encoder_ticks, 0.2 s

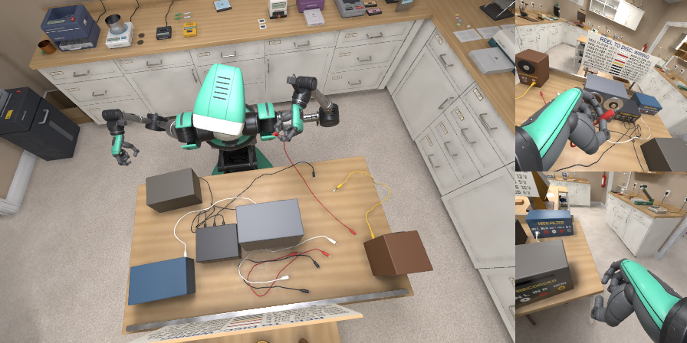R joints 144 136 -60 128 108 -102 40, 251 -462 155, 28 39 -87, 82 -58 0, 14, tips 17 27 106, 18 67 108, 6 43 74, -10 40 66, -21 39 60. L joints 141 81 -45 118 115 -91 94, 356 216 369, 25 -79 -57, -95 -32 2, 0, tips 20 -35 106, 20 -57 108, 7 -45 63, -10 -43 56, -22 -42 51. Torso joints 100. Base. Camera 843 128 1110, -43 0 -90, 11 99 -5
3688,3598,1360,3509,3281,893,2505,14,17,27,106,18,67,108,6,43,74,-10,40,66,-21,39,60,3648,2968,1531,3396,3356,1014,3112,0,20,-35,106,20,-57,108,7,-45,63,-10,-43,56,-22,-42,51,100,0,0,2048

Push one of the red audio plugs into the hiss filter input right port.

3689,3599,1360,3508,3282,893,2503,14,17,26,106,17,68,108,7,43,73,-10,40,66,-21,39,59,3649,2966,1531,3396,3356,1013,3114,0,22,-48,99,21,-46,102,7,-45,62,-10,-43,55,-22,-42,51,100,1,-55,2049
